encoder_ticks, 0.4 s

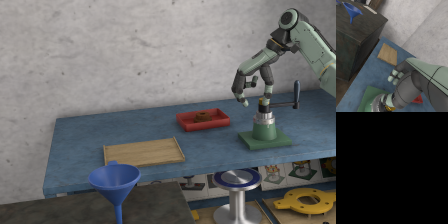R joints -11 11 109 34 -102 -55, 502 207 148, 0 -1 -100, 18 98 -1, 42, tips 25 22 150, 31 83 150, 8 83 149, -13 48 80. Torso joints 780. Camera -846 583 584, 95 -7 -32, -10 -99 -6
1919,2172,3285,2440,889,1419,42,25,22,150,31,83,150,8,83,149,-13,48,80,780

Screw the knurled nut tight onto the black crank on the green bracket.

1931,2216,3223,2446,900,1397,30,16,34,147,31,83,150,8,84,149,-13,48,80,780
